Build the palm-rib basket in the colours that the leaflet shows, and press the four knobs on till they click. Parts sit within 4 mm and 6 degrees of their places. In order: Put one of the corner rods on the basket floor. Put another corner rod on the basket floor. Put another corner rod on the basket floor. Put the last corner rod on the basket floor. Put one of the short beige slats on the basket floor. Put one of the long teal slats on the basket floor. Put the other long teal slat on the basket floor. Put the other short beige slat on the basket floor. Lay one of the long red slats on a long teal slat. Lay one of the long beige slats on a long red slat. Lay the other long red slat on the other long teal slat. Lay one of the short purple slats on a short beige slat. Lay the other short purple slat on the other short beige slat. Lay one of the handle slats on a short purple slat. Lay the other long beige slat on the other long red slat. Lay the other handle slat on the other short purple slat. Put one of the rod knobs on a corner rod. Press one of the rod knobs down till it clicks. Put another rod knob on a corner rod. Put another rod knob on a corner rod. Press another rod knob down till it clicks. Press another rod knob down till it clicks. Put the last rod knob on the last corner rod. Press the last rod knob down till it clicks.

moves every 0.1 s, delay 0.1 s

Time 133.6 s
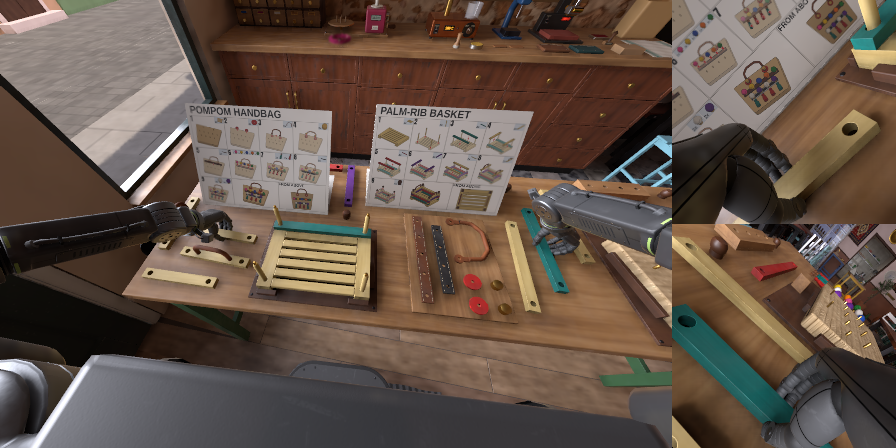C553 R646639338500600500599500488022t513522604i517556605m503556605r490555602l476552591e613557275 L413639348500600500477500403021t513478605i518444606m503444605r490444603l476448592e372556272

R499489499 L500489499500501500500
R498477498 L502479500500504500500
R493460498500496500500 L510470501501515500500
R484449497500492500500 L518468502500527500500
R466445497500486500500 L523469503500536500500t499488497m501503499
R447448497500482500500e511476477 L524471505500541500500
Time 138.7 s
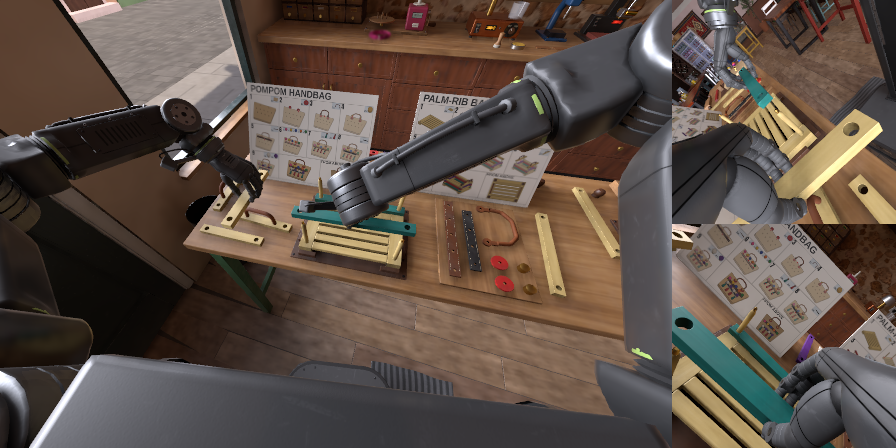C553 R504600331500600500517500599021t512522604i518556606m503556605r490555602l476552591e565516299 L439605353500600500404500528022t513479605i518445605m504444605r490444603l476448592e388548296

hold
R502505499
R502510499500501501500
R502514499
R502515499
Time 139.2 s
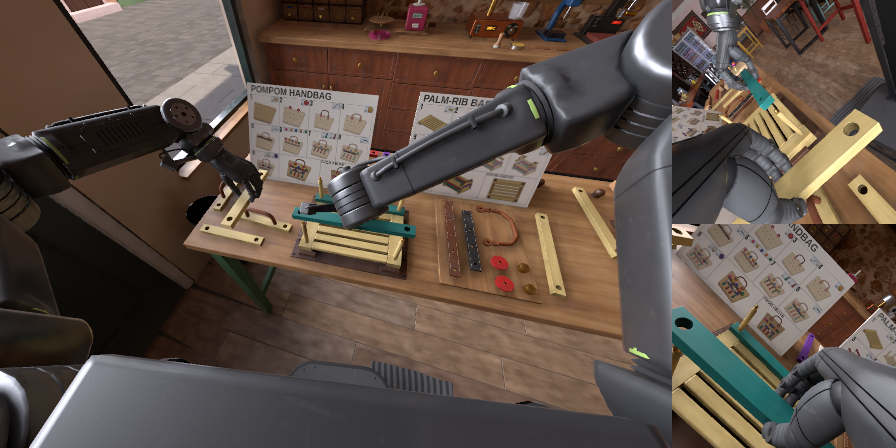C553 R505602331499600500517500598021t512522604i518556606m503556605r490555602l476552591e565518300 L439605353500600500404500528022t513479605i518445605m504444605r490444603l476448592e388548296

R502515498501500501500
R501514498
R501513498
R501512499
R501508499
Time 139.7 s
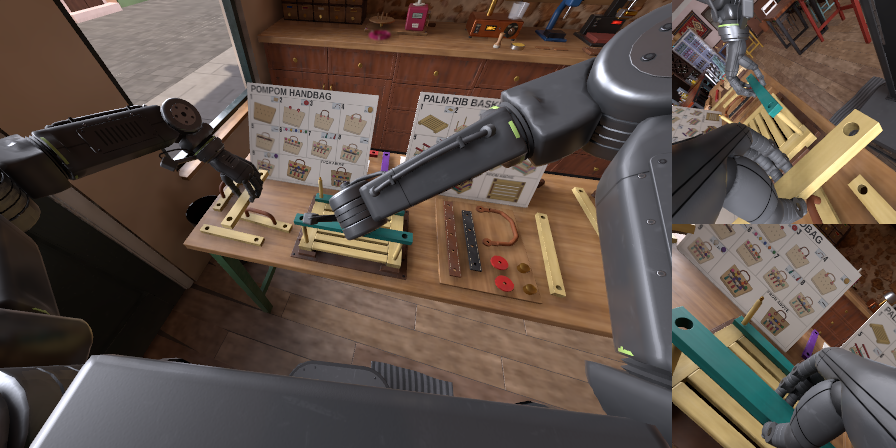C553 R505608331499600501517499598021t512522604i518556606m503556605r490555602l476552591e564521302 L439605353500600500404500528022t513479605i518445605m504444605r490444603l476448592e388548296

hold
Rt499511497r500499500
hold
hold
hold
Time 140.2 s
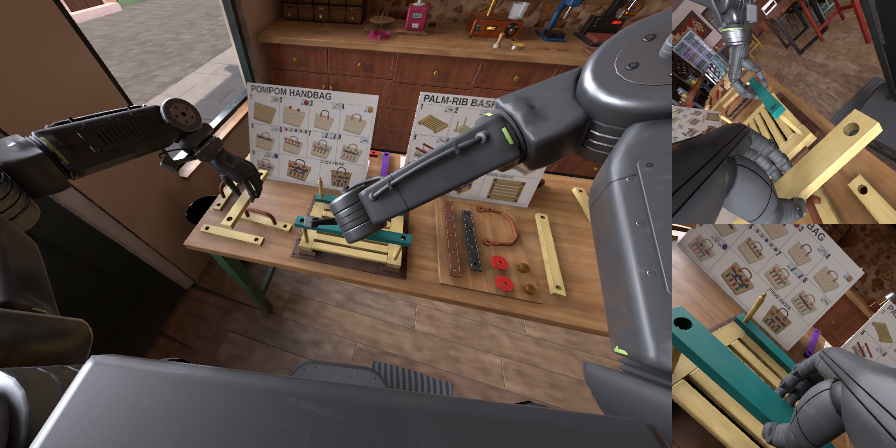C553 R505609331499600501517499598022t512521604i518556606m503556605r489556602l476552591e564523303 L439605353500600500404500528022t513479605i518445605m504444605r490444603l476448592e388548296

hold
R502499499
hold
hold
Lt500487497i499508498m500502500
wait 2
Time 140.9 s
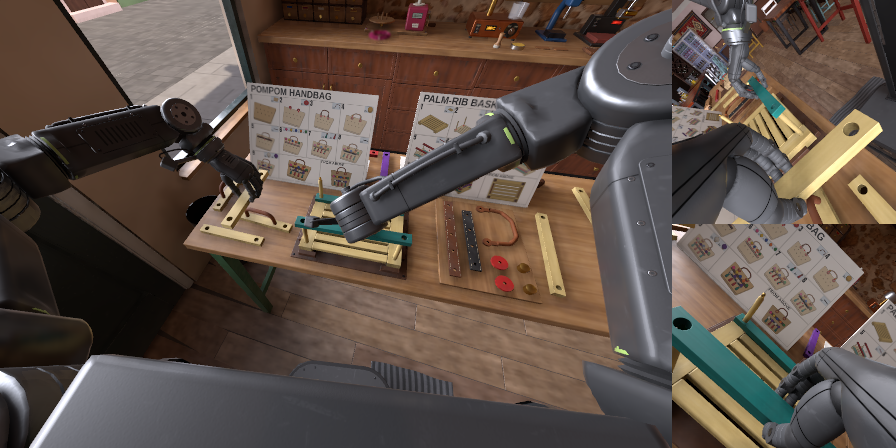C553 R505609331499600501517499598022t512521604i518556606m503556605r489556602l476552591e564523303 L439605353500600500404500528022t513479605i518444605m504444605r490444603l476448592e388548296

R500512499e495507504
R499524499499500500500e492517508
R499535499e490523510
R500538499e492530511
R501539499e498537510
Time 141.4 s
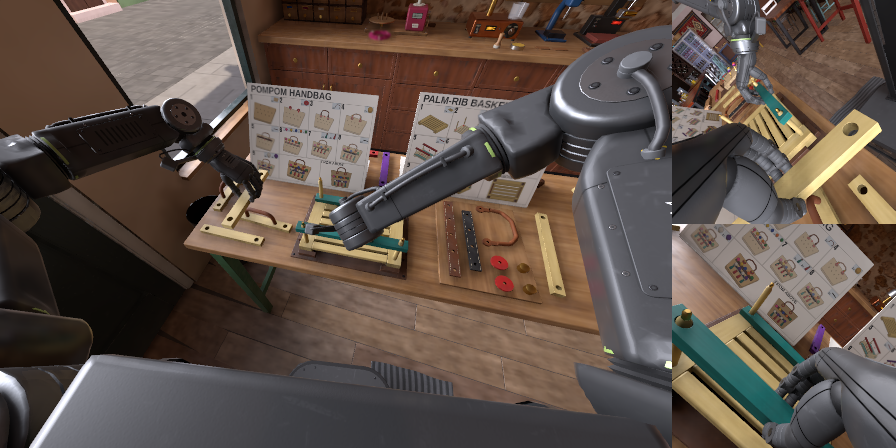C553 R505619331499600500518500598022t512521604i518556606m503556605r489556602l476552591e562529306 L439605353500600500404500528022t513478605i518444605m504444606r490444603l476448592e388548296

R501537498e501539509
R501530498e501533507
R501519498
R501509499
hold
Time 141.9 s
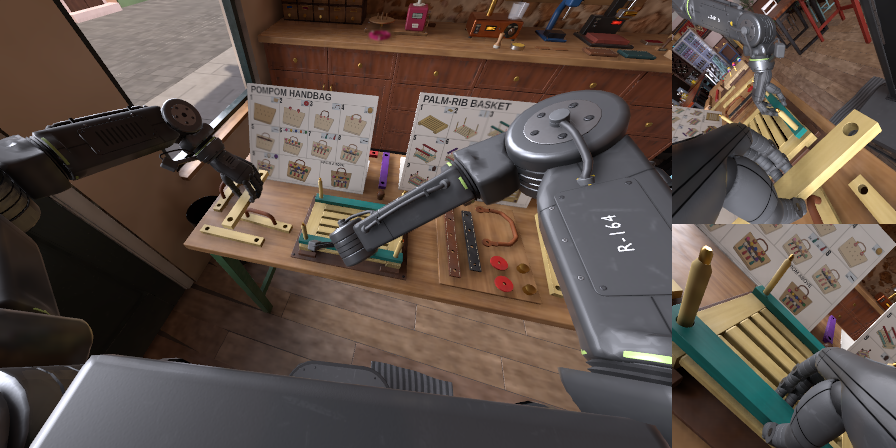C553 R505631331499600500518500598022t512522604i518556606m503556605r489556602l476552591e561541308 L439605353500600500404500528022t513478605i518444605m504444606r490444603l476448592e388548296

hold
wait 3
Rt500506499i500497499m500498499
Rt500499500i500499500m500499500r500499500 L502497499
R501498499i500501500m500501500r500501500l500501500 L506489498
R501496499t500499500i500502500m500502500r500502500l500502500 L513479497
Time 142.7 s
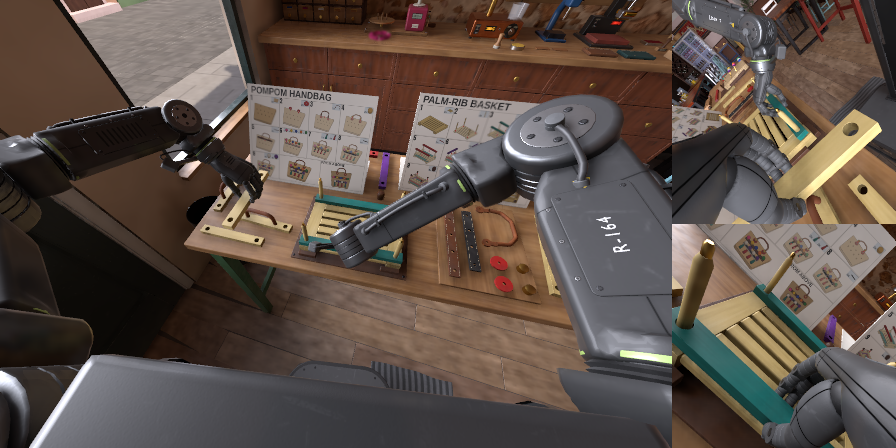C553 R505631331499600500518500598023t512521604i518556606m503556605r489556602l476552591e562541308 L439605353500600500404500528022t513478605i518444605m504444606r490444603l476448592e388548296

R501487499t500499500i500503500m500503500r500504500l500503500 L532473496
R503476498t500498500i500503500m500503500r500504500l500504500 L552473494
R513462498t500494500i500507500m500507500r500508500l500510500e518471490 L571480492e525489522
R527452497t500495500l500511500e532462483 L582487491e533490527
R546448495l500510500e549458473 L586494490m500503499e540491529
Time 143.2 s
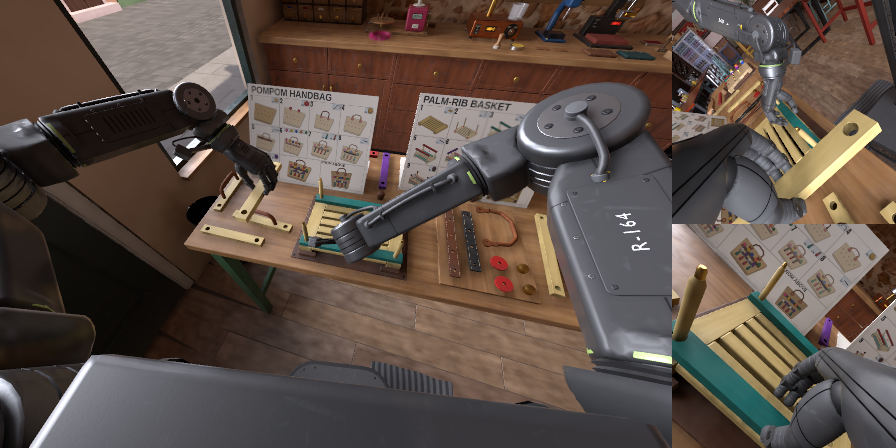C553 R507622331499600500517500598033t512516604i518562606m503562605r489562602l476559592e567533306 L457596352500600500404500528022t513478605i518444605m504444606r490444603l476448592e394543302

R561448493500501500500e564459462 L588497489e544492531
R572451492e573464450 L588499489e549494531
R577453491e577474440 L588499489e555495529
R578455490e581491430 L588499490e560496527
R578456490e581509423 L589500490501499499500e566497523
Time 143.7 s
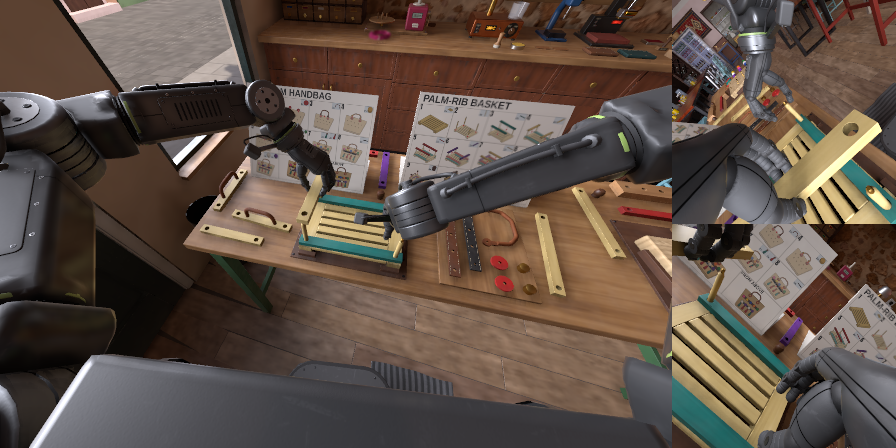C553 R532602328498600501518500598038t512514604i518565606m503565605r489565602l476567592e595519285 L491595348499600500404499528022t513478605i518444605m503444605r490444603l476448592e414540314

R579458490499500499500e574523417 L589500490e569498520
R580461491e563532416 L587501489e572500515
R578471491e551544421 L583502490e572503510
R573483491 L575505491e569508506
R555501493 L558511493e555511502
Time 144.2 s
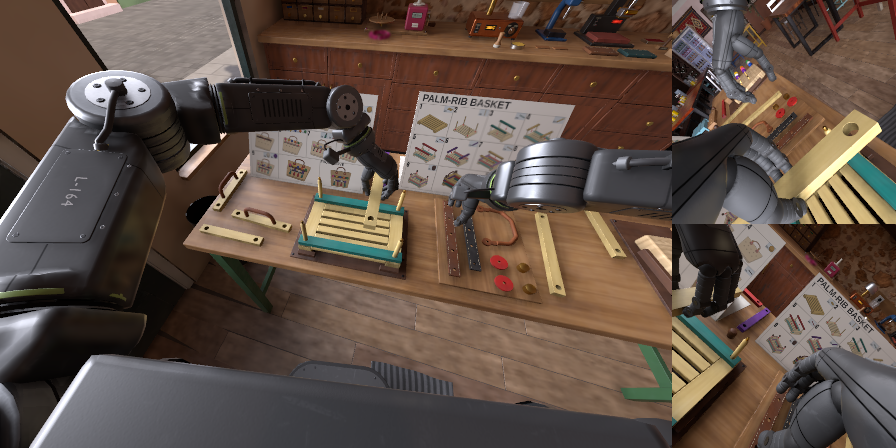C553 R563586325498600501518500598038t512514604i518565606m503565605r489565602l476567592e620533252 L526595344499600500404499528022t513478605i518444605m503444605r490444603l476448592e442539321

R535513495e513532471 L538515495
R516515497e505520489 L519513497
L506508499
hold
hold
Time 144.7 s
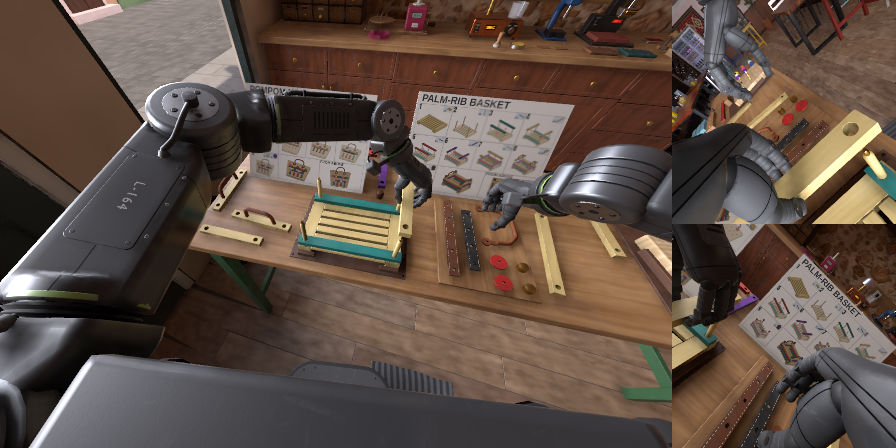C553 R575590324499600500518500598038t512514604i518565606m503565605r489565602l476567592e623541245 L539600343500600500404500528022t513478605i518444605m503444605r490444603l476448592e451542320

hold
hold
hold
hold
R497499500 L497499499
hold
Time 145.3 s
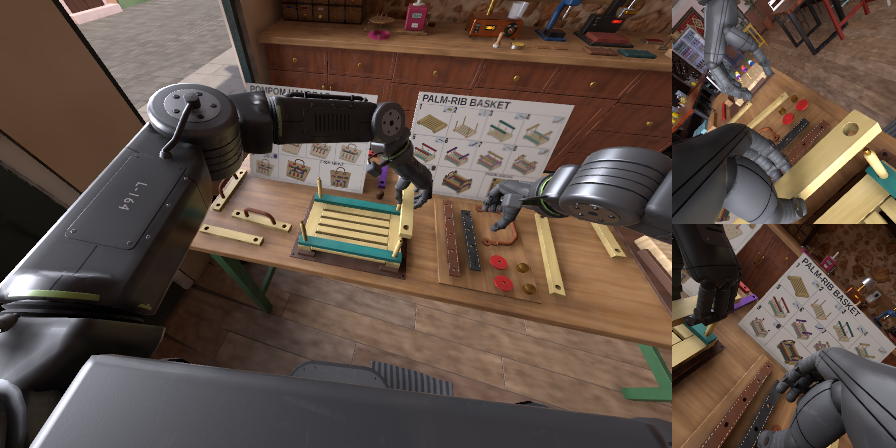C553 R575590324499600500518500598038t512514604i518565606m503565605r489565602l476567592e623541245 L539600343500600500404500527022t513478605i518444605m503444605r490444603l476448592e451542320

hold
R498499499
hold
hold
L499505499
L499510499500499500500
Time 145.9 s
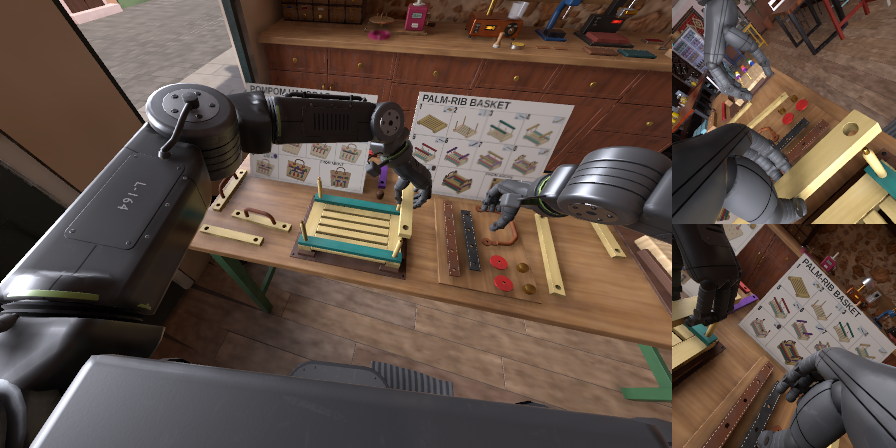C553 R575590324499600500518500598038t512514604i518565606m503565605r489565602l476567592e623541245 L539600343500600501404500527022t513478605i518444605m503444605r490444603l476448592e451543321

L499514499
L499516499
L499515499
L499514499500500500500
L499513498
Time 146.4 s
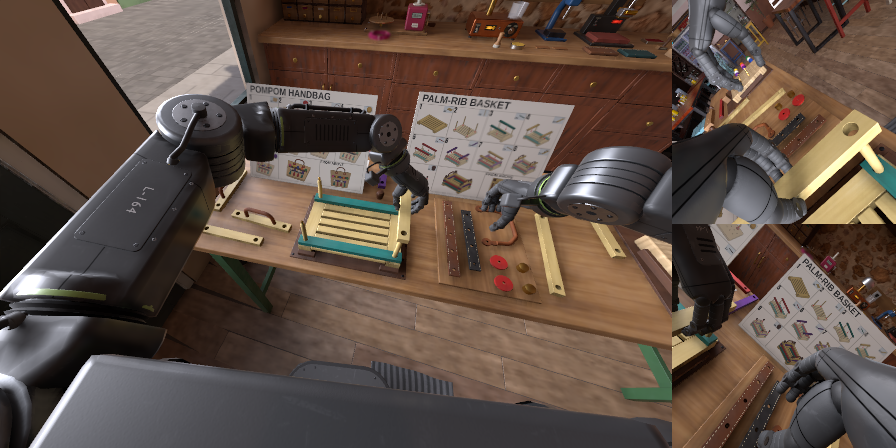C553 R575590324499600500518500598038t512514604i518565606m503565605r489565602l476567592e623541245 L539606343500600500404500527022t513478605i518444605m503444605r490444603l476448592e452546321

L499512498
hold
L499504499
hold
hold
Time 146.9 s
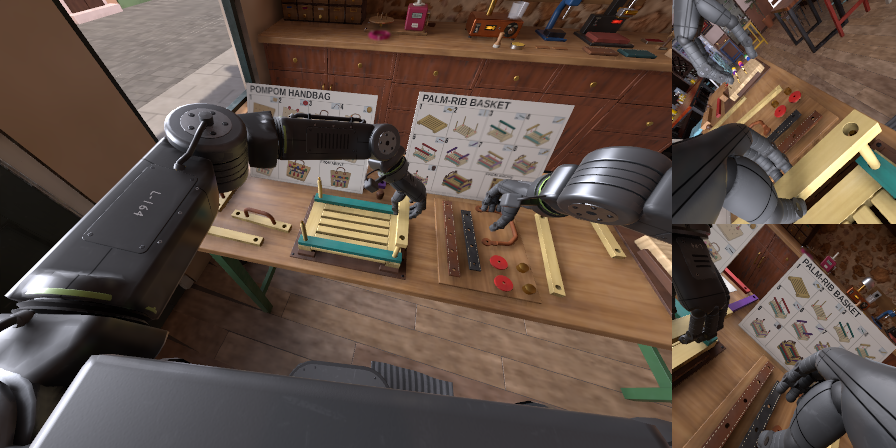C553 R575590324499600500518500598038t512514604i518565606m503565605r489565602l476567592e623541245 L539610343500600500404500527022t513478605i518444605m503444605r490444603l476448592e452549321

hold
L498509499500499500500
L498519499
L498528499e506515500
L499531499
L499532498
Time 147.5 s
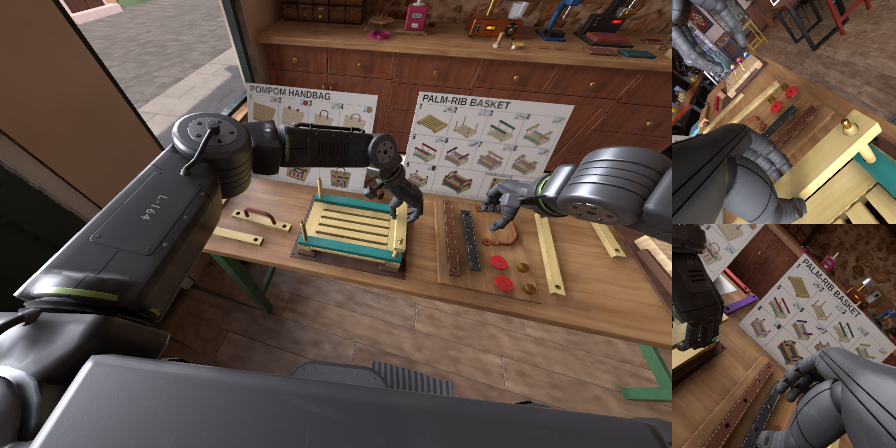C553 R575590324499600500518500598038t512514604i518565606m503565605r489565602l476567592e623541245 L539616343500600500403500526022t513478605i518444605m503444605r490444603l476448592e452551321

L499530498
L499524498
L498516499
L499508499
hold
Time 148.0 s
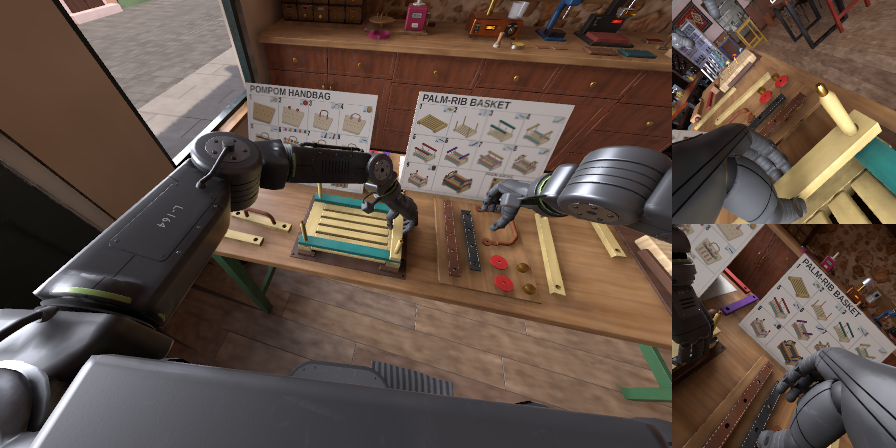C553 R575590324499600500518500598038t512514604i518565606m503565605r489565602l476567592e623541245 L539627343500600500403500526022t513478605i518444605m503444605r490444603l476448592e454559320

hold
hold
Lt500491498i500506499
Lt500497500i500502500m500501500r500501500
L499498499t500501500i500499500m500499500r500499500
L499495499t500501500i500499500m500498500r500498500l500498500
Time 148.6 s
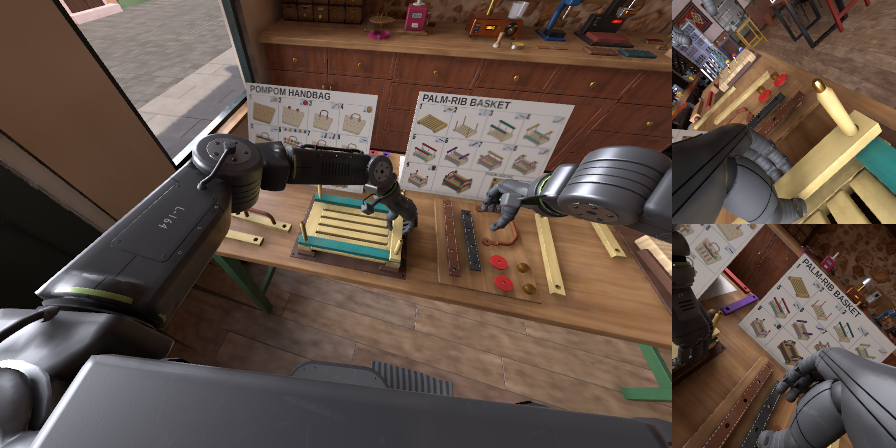C553 R575590324499600500518500598038t512514604i518565606m503565605r489565602l476567592e623541245 L539627343500600500403500526023t512480605i518444606m503444606r490444603l476448592e454559320

L498486499500499500500t500501500i500498500m500497500r500497500l500497500
L496476500500498500500t500502500i500497500m500497500r500497500l500496500
L482468504500494500500t500505500i500494500m500495500r500493500l500493500e480474504
L465466509500489500500t500506500i500493500m500494500r500493500l500489500e464469503
L443473515500482500500l500490500e444467500
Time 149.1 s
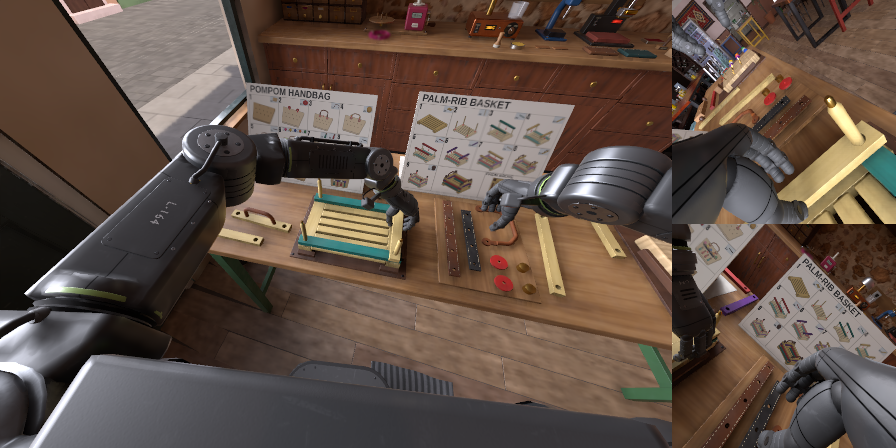C553 R575590324499600500518500598038t512514604i518565606m503565605r489565602l476567592e623541245 L536619344500600500402500522032t512483605i518439606m503439606r490439603l476442592e448551321

L427483519499477500500e436470496
L417492521499473500500e432472490
L414497522499470500500e435474485
L412499519500467500500e437472479
L412499516500466500500t500500499e439477475
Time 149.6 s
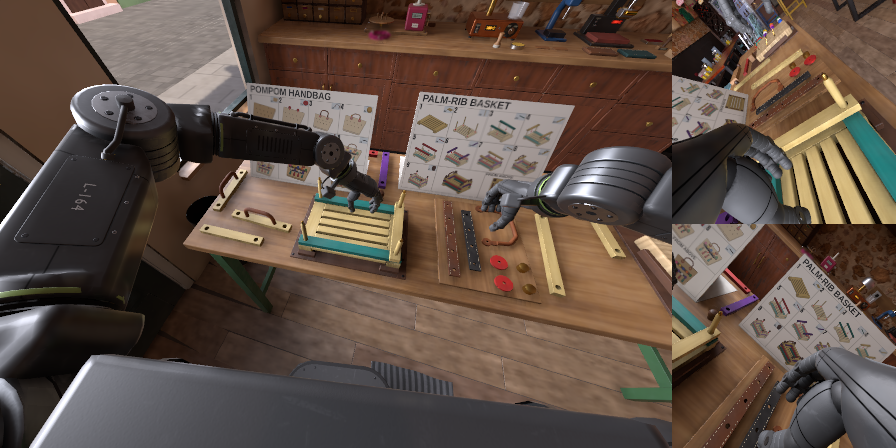C553 R575590324499600500518500598038t512514604i518565606m503565605r489565602l476567592e624541245 L507614352500600500401500487039t512487605i518435606m503435606r490435603l476433592e422539317

L411499511500465500500e436485469
L410500506499464500500e435498465
L410500500499464500500e432511458
L411501495499464500500e430526450
L411500491500465501500e432535442
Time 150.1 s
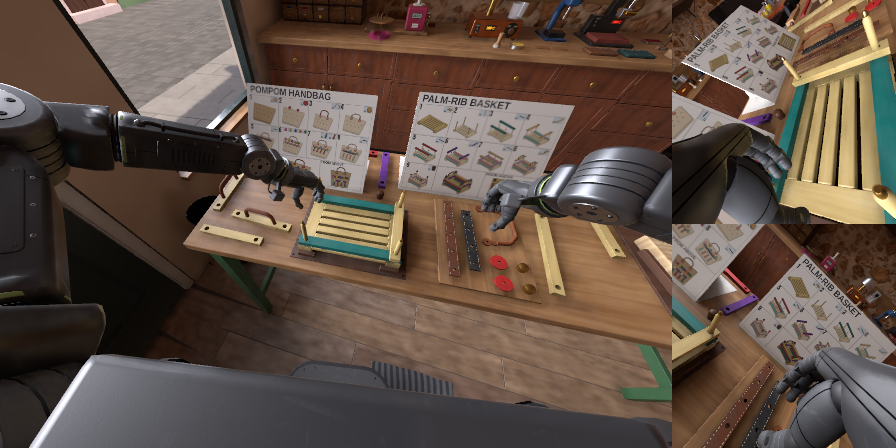C553 R575590324499600500518500598038t512514604i518565606m503565605r489565602l476567592e624541245 L471614356501600500419501442039t512486604i518435606m503435606r490435603l476433592e394538302

L410501487500465501500e441531438
L409503485500466501500
L411508482500468501500
L418517482500472501500
L428527484500476502500
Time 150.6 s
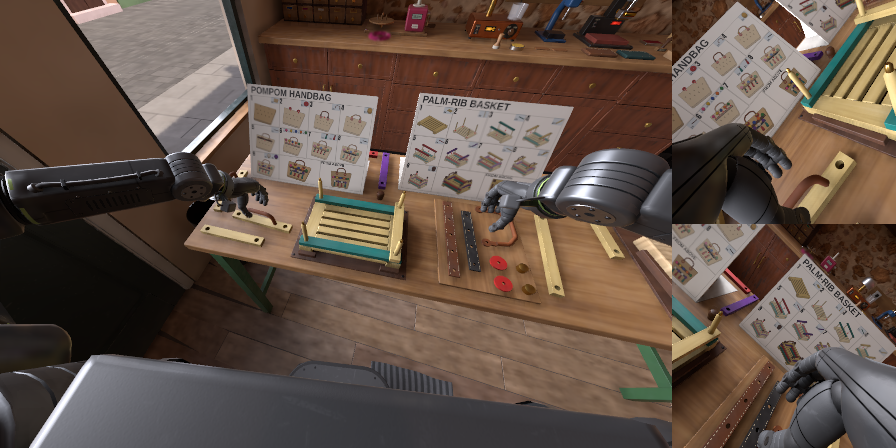C553 R575590324499600500518500598038t512514604i518565606m503565605r489565602l476567592e624541245 L436616351501600500454501411039t512487604i518435606m503435606r490435603l476433592e374550277

L448532488499482502500
L468531493499487501500
L486521496
L495511498
hold
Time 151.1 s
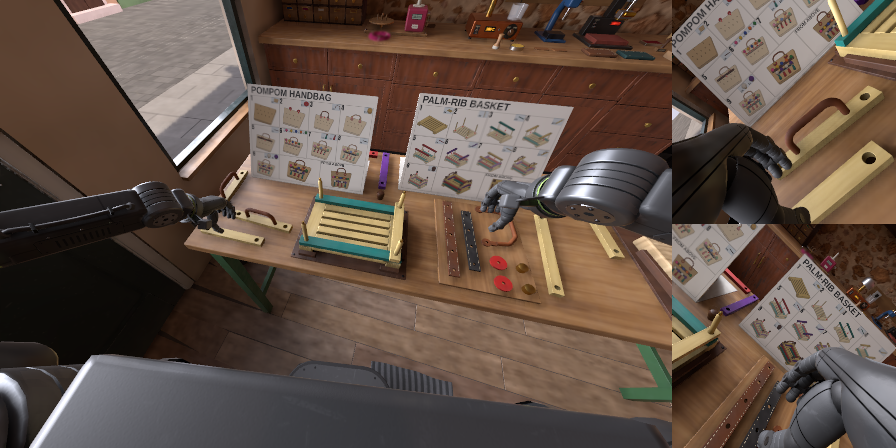C553 R575590324499600500518500598038t512514604i518565606m503565605r489565602l476567592e624541246 L419627348501600500474500403039t512487604i518435606m503435606r490435603l476433592e371553270

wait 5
L501499499
hold
hold
hold
L501506500t500498501i500502500m500502500r500502499l500502500
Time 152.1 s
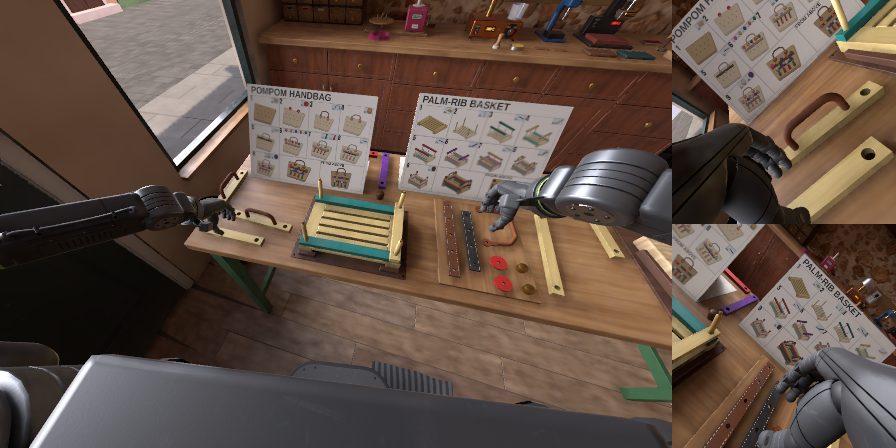C553 R575590324499600500518500598038t512514604i518565606m503565605r489565602l476567592e624541246 L419628348500600500475500403039t512487604i518435606m503435606r490435603l476433592e371553270

L501513500t500497500i500504499m500502499
L501520500501501501500t501492499i499506499m500503499
L500523499t500499500i500502500m500501500
L500523499i500499500
L500521499500500500500
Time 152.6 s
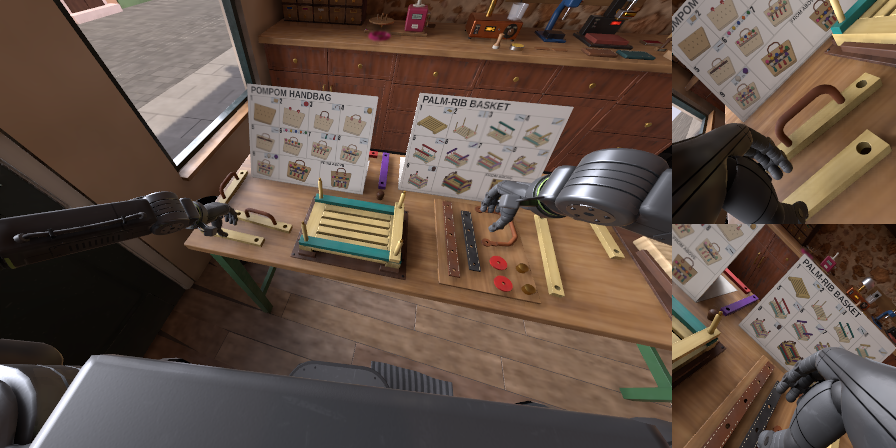C553 R575590324499600500518500598038t512514604i518565606m503565605r489565602l476567592e624541246 L419634348500600500474500403031t513482604i518439605m503438605r490437602l476435592e373555274

L500516499
L500512499
hold
hold
L500500499
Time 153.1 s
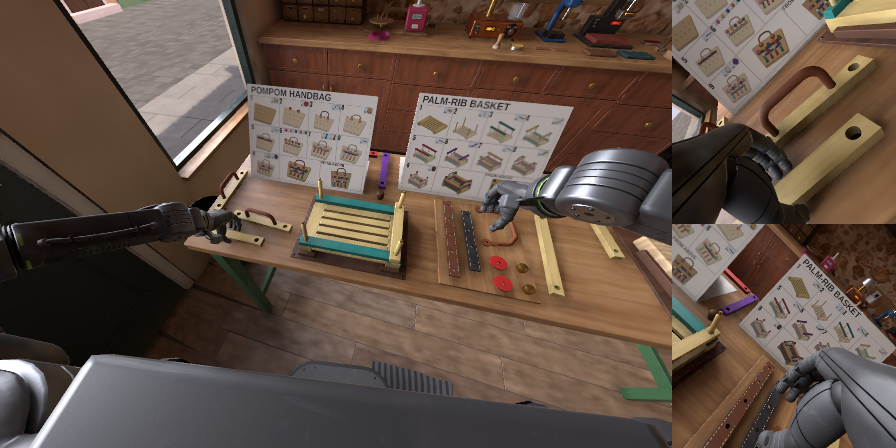C553 R575590324499600500518500598038t512514604i518565606m503565605r489565602l476567592e624541246 L419640348500600500474500403034t513484605i518438605m503437605r490437602l476435592e374556276

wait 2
Lt500497500i500502500m500503500r500502500l501503500
Lt500495500i500508500m500505500r500508500l501506500
Lt500495500i500510500m500505500r500510500
Lt500495500i500505500m500505500r500504500l500505500
Lt500501500i500499500m500505500r500504500l500505500
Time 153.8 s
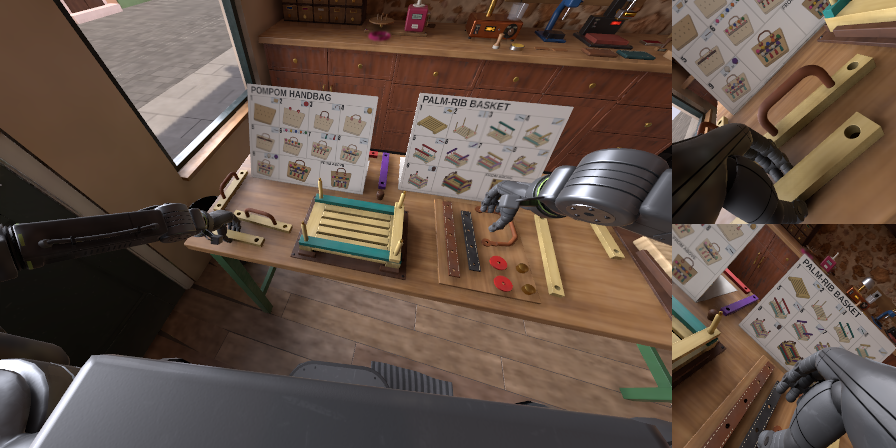C553 R575590324499600500518500598038t512514604i518565606m503565605r489565602l476567592e624541246 L419640348500600500474500403024t513481605i518445606m503443605r490444602l477441592e374556276

Lt500496499i500502499m500501499r500499500l500506500
Lt501492498i500505499r500501500
Lt501486497i499507499m500501499
Lt501488497
Li499507498m500503499l500501500
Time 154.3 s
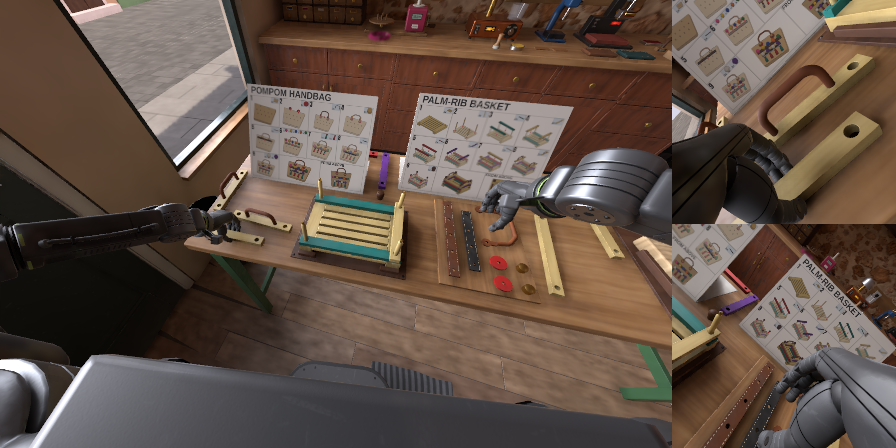C553 R575590324499600500518500598038t512514604i518565606m503565605r489565602l476567592e624541246 L419640348500600500474500403022t513479604i518444606m503444605r490444602l477447592e374556276

Lt501489497i500508498m500504499r500502499
Ll500501500
hold
hold
L500490499
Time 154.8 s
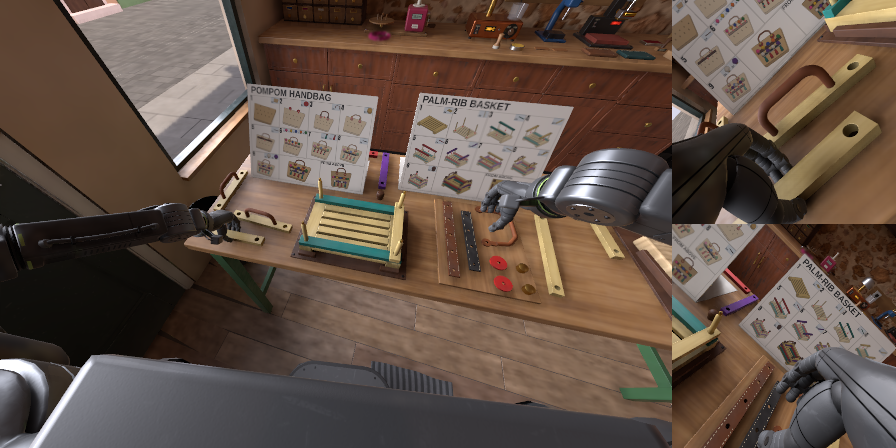C553 R575590324499600500518500598038t512514604i518565606m503565605r489565602l476567592e624541246 L419640348500600500474500403022t513479604i518445606m503444605r490444602l477448592e374556276

L501479499500501500500
L509465501500508500500
L519457502500517500500
L534455504500527500500
L545457506500535500500
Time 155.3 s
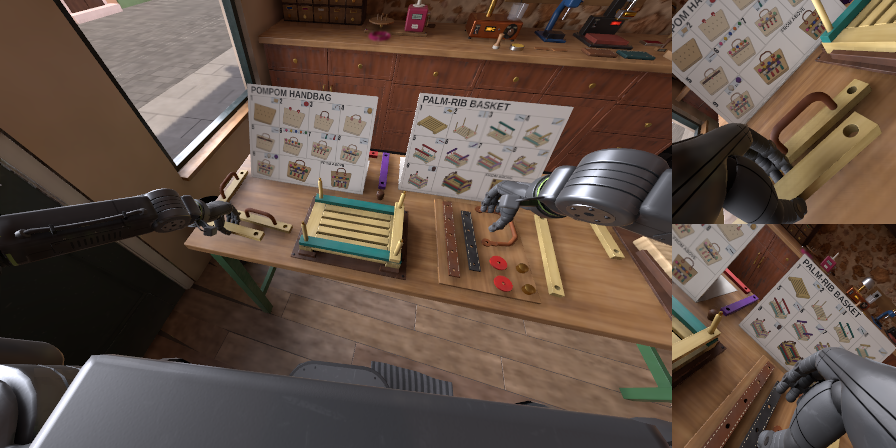C553 R575590324499600500518500598038t512514604i518565606m503565605r489565602l476567592e624541246 L424628349499600500460500408022t513479604i518445606m503444605r490445602l477448592e373553274

L552462507500539500500
L554466507500541499500t499488498m500502500r500500501
L553470507500541499500
L553471507500541499500e525489540
L552472507500541499500m500503499r500503499e529491542
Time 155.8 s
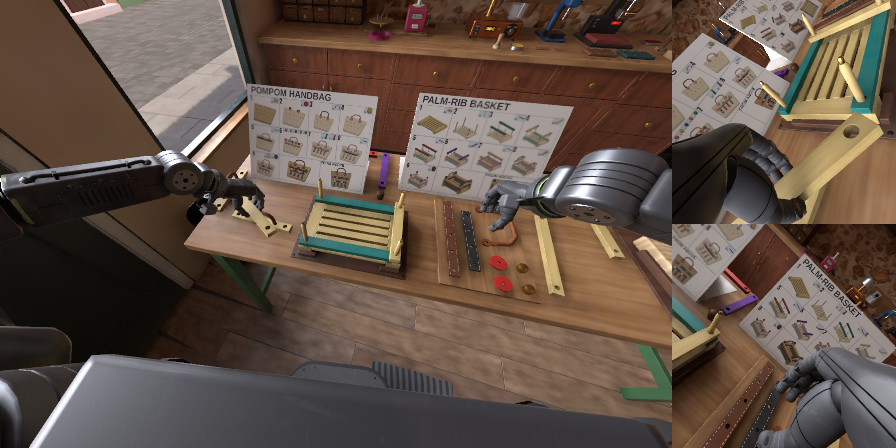C553 R575590324499600500518500598038t512514604i518565606m503565605r489565602l476567592e624541246 L443615351499600500421499439022t512479605i518445606m503444606r490443603l477448592e377549283

L552472507500541499500e532492541
L554471507500541499500
L556470507501541499500
L558471507500539499500
L556475506500535499500
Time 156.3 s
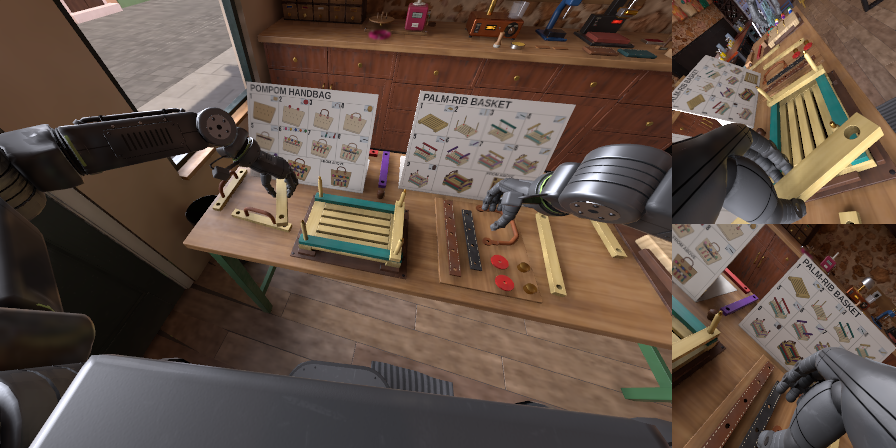C553 R575589324499600500518500598038t512514604i518565606m503565605r489565602l476567592e624541245 L467601355500600500400500498022t512479605i518445606m503444605r489444602l477448592e394544303

L546487505500527499500e545499532
L533498503500519499500t501488497e535503523
L518504501
L508504499501505500500
hold
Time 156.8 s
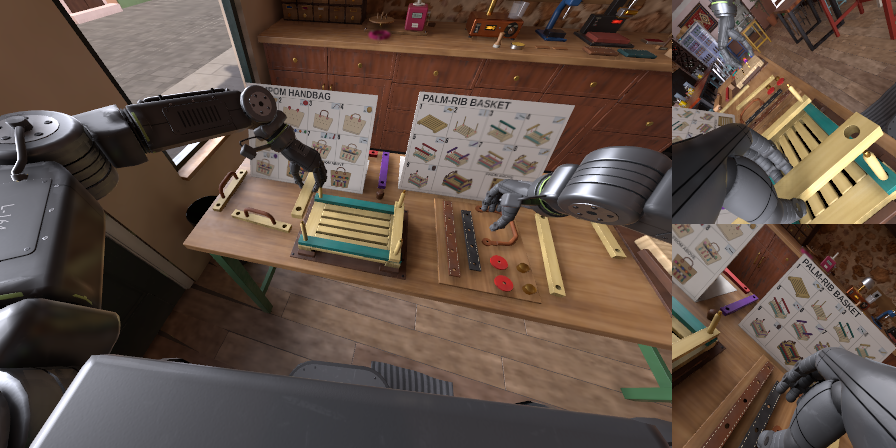C553 R575590324499600500518500598038t512514604i518565606m503565605r489565602l476567592e623541245 L480600356500600500403500524022t512479605i518445606m503444605r489444602l477448592e407546312

L500500499
hold
hold
L499504499500499500500
L499510498
L499514497
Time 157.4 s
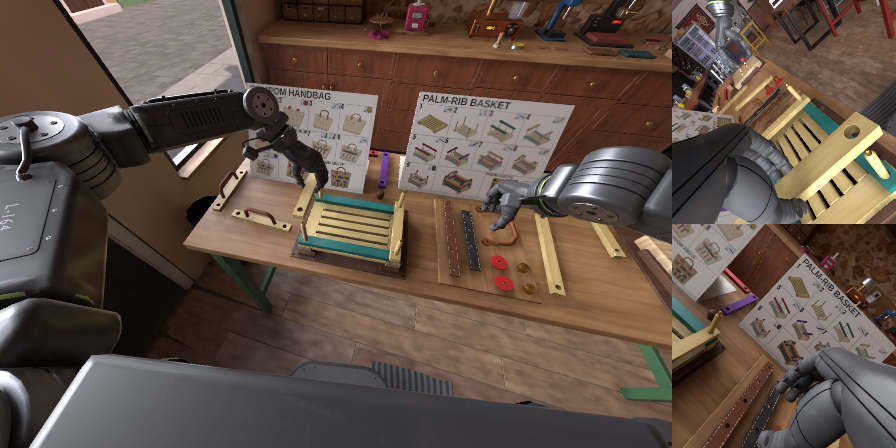C553 R575590324499600500518500598038t512514604i518565606m503565605r489565602l476567592e624541245 L480601357500600500403500524022t512479605i518445606m503444605r489444602l477448592e407546312

L499516498500499500500
L499515499
L499514499
L499513498
L500512498
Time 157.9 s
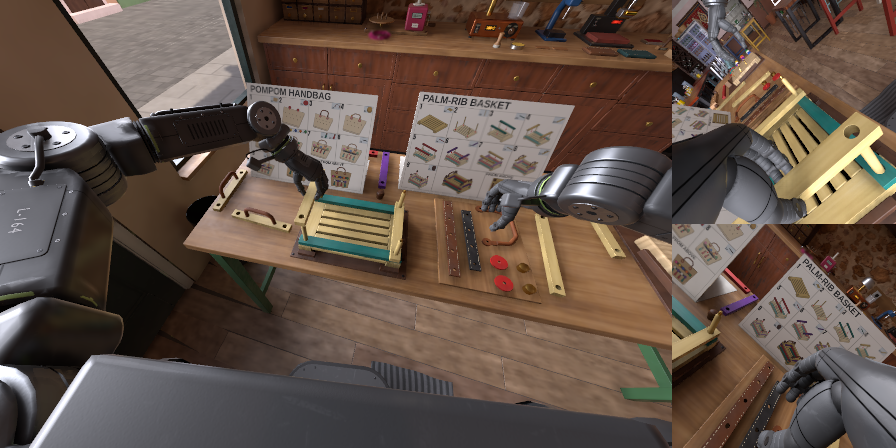C553 R575590324499600500518500598038t512514604i518565606m503565605r489565602l476567592e624541245 L480607356500600500403500524022t512479605i518445606m503444605r489444602l477448592e407550312

L500508499
hold
hold
hold
L499509498
L499520498e503507502
